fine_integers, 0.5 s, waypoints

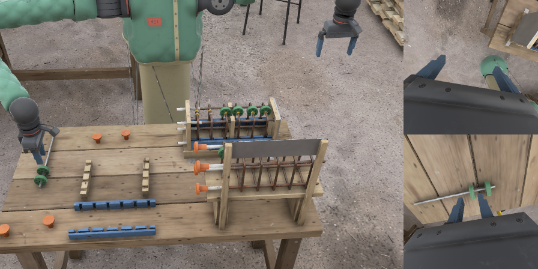R 741 -478 87, 0 1 -100, 100 -6 0, 32. L 556 605 330, 0 0 -100, 0 -100 0, 110. Base. Camera 1837 -66 1154, -73 10 -68, 13 99 2
74142,-47791,8729,-22794,-21490,-96,3233,55566,60465,32996,31403,-13,-29,11000,0,0,0

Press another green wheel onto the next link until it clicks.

74101,-48531,7857,-22736,-21680,9,3233,55572,60586,32911,31411,-7,-32,11000,5,63,3
